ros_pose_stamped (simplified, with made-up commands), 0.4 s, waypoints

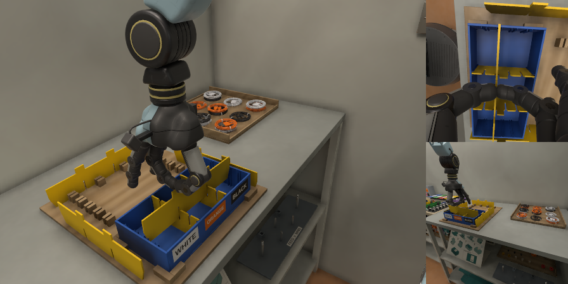R 565 194 981, -1 5 -100, 99 11 -1, 0, tips 0 -11 159, 30 95 176, 0 7 161, -30 95 176. Base. Camera 180 476 1339, 62 -62 -49, -73 -68 -5
pose: {position: {x: 0.5652, y: 0.1940, z: 0.9807}, orientation: {x: -0.665, y: -0.746, z: -0.014, w: 0.021}}
gripper: {position: 0.0000}
thumb: {thumb_x: 0.0000, thumb_y: -0.0112, thumb_z: 0.1586}
index: {index_x: 0.0303, index_y: 0.0949, index_z: 0.1764}
middle: {middle_x: 0.0000, middle_y: 0.0073, middle_z: 0.1609}
ring: {ring_x: -0.0303, ring_y: 0.0947, ring_z: 0.1764}
base: {forward: 0.0000, left: 0.0000, turn_left: 0.000}

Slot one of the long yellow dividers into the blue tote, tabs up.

pose: {position: {x: 0.5656, y: 0.1951, z: 0.9778}, orientation: {x: -0.665, y: -0.746, z: -0.014, w: 0.021}}
thumb: {thumb_x: 0.0000, thumb_y: 0.0063, thumb_z: 0.1460}
index: {index_x: 0.0303, index_y: 0.0951, index_z: 0.1761}
middle: {middle_x: 0.0000, middle_y: -0.0196, middle_z: 0.1402}
ring: {ring_x: -0.0303, ring_y: 0.0950, ring_z: 0.1761}
